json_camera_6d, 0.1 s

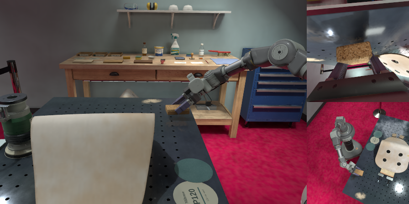R 115 29 1111, -76 63 14, 13 36 -92, 65. Camera 1366, 1 -93 -36
{"arm": {"position": [0.115, 0.029, 1.111], "rotation": [0.636, 0.684, 0.357, 0.127, 0.364, -0.923], "gripper": 0.065}}

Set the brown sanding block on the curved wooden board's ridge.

{"arm": {"position": [0.098, -0.008, 1.070], "rotation": [0.637, 0.682, 0.358, 0.129, 0.364, -0.922], "gripper": 0.055}}
